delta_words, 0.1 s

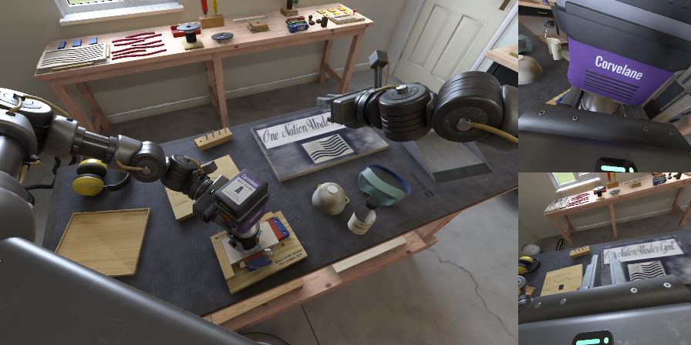R 161 337 506, -39 42 82, 90 0 43, 17. L -30 525 286, 82 25 -51, -53 -1 -85, 61. Base. Head 20 50. Camera 669, 0 77 64, 100 0 0

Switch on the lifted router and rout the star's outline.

R up 1 near 1 tipaway 0 L left 3 up 2 near 3 tipaway 0 close 10 B500500500
